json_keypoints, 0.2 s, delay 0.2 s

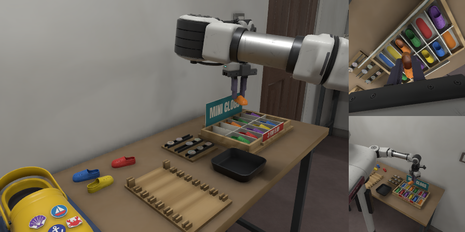R 567 -384 144, 1 0 -100, -76 -65 -1, 21. Base. Camera 403 515 385, 40 -85 -33, -91 -41 -3
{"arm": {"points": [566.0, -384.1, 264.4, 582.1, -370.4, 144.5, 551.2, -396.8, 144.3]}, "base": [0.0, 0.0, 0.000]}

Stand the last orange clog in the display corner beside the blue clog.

{"arm": {"points": [494.5, -445.9, 229.6, 499.7, -437.8, 109.6, 489.3, -455.0, 109.6]}, "base": [-0.2, 0.0, 0.000]}
